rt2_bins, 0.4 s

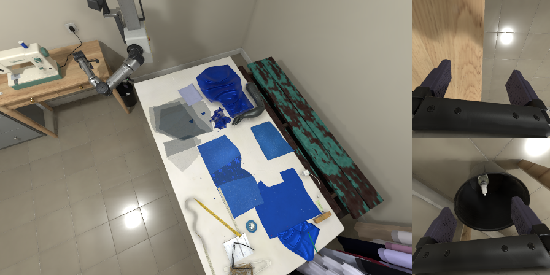R 282 -78 382, 1 0 -100, 44 90 1, 94. L 476 148 842, 0 0 -100, 0 100 0, 94. Base. Camera -128 1518 2129, -18 -36 -92, -96 27 8

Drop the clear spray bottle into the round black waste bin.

0 120 132 134 128 128 128 1 128 128 128 128 128 128 0 128 128 128
